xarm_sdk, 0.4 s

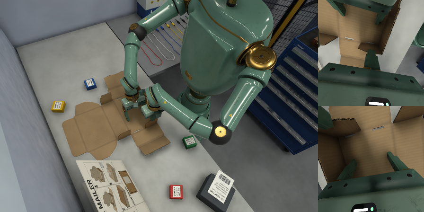R 470 31 17, 0 34 -94, 100 1 0, 90. L 420 115 81, -1 0 -100, -100 -1 1, 0. Base. Camera 697 507 945, -33 -43 -84, -87 48 10
right.set_servo_cartesian([470.0, 31.2, 17.4, 179.9, -20.1, 90.8])
right.set_gripper_position(697)
left.set_servo_cartesian([420.4, 115.0, 81.4, 179.2, -0.2, -89.7])
left.set_gripper_position(0)
base.move(0.0, 0.0, 0.0)

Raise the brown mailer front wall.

right.set_servo_cartesian([468.1, 31.4, 29.0, 179.7, -19.5, 90.8])
right.set_gripper_position(388)
left.set_servo_cartesian([421.3, 115.5, 76.4, 179.3, -0.2, -89.6])
